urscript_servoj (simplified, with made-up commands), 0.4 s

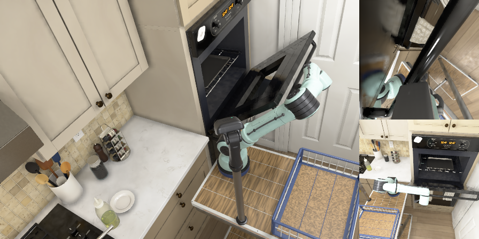R joints -3 -46 -98 108 0 70 -45, 98 -468 1171, 71 0 -70, -54 -64 -55, 40. Camera -208 779 2213, 51 -56 -66, -83 -52 -20
servoj([-0.0578, -0.7967, -1.7051, 1.8818, 0.0044, 1.2147, -0.7922])
rq_move(0)

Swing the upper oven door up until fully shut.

servoj([-0.0329, -0.6326, -1.5524, 1.8764, 0.1443, 1.2420, -0.7029])
